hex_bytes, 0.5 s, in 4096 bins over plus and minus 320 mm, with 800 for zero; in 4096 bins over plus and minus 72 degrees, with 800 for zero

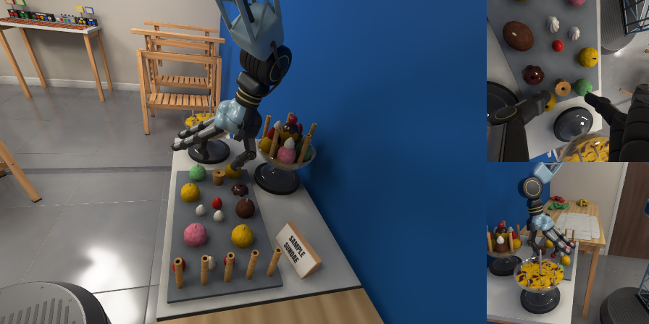R -17 361 499, -27 96 1, -96 -27 4, 62, tips 0 -44 176, 30 121 160, 0 42 178, -30 122 160. Camera 462, 7 59 81, 99 -12 0

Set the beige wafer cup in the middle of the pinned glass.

7F67C78CC800800800C4780085F80180080080080079C8018007FA806
